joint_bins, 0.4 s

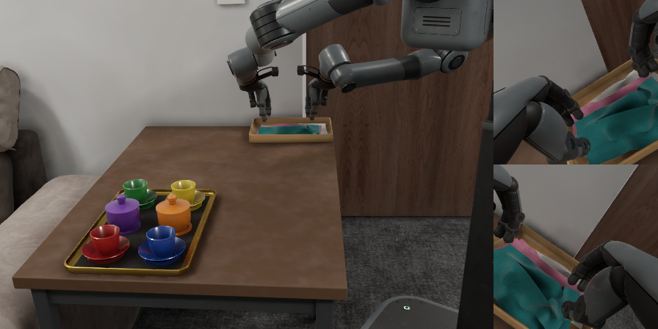R joints 14 24 -56 103 -16 -97 114, 487 -108 82, 16 7 -98, 60 -80 5, 24, tips 17 27 123, 25 67 125, 6 68 124, -13 41 66. L joints 61 30 -79 70 94 -33 -18, 608 -29 81, -12 -12 -99, -49 87 -4, 28, tips 17 -25 123, 25 -69 125, 6 -69 125, -13 -40 67. Torso joints 734. Base. Camera -338 1290 584, 57 -73 -38, -80 -60 -4

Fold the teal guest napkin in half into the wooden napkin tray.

130 119 129 118 129 123 134 48 128 126 129 128 127 128 128 127 128 128 128 130 127 117 133 113 135 122 106 75 128 128 128 128 128 128 128 128 128 128 128 128 128 128 128 128
